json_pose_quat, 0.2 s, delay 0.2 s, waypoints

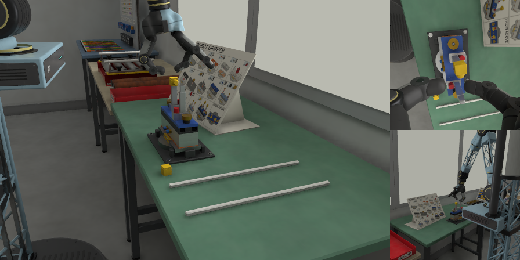R 507 -52 230, 15 3 -99, 99 1 15, 27, tips 0 -26 158, 30 120 161, 0 24 161, -30 118 163. Base. Camera 371 -1009 423, 20 91 -36, 98 -21 1
{"arm": {"position": [0.507, -0.052, 0.230], "rotation": [0.041, 0.701, 0.709, 0.064], "gripper": 0.027, "thumb": [0.000, -0.026, 0.158], "index": [0.030, 0.120, 0.161], "middle": [0.000, 0.024, 0.161], "ring": [-0.030, 0.118, 0.163]}, "base": [0.000, 0.000, 0.000]}

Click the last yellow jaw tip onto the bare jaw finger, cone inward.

{"arm": {"position": [0.462, -0.099, 0.232], "rotation": [0.014, 0.867, 0.496, 0.049], "index": [0.030, 0.124, 0.157], "middle": [0.000, 0.024, 0.160], "ring": [-0.030, 0.124, 0.157]}, "base": [0.000, 0.000, -0.001]}
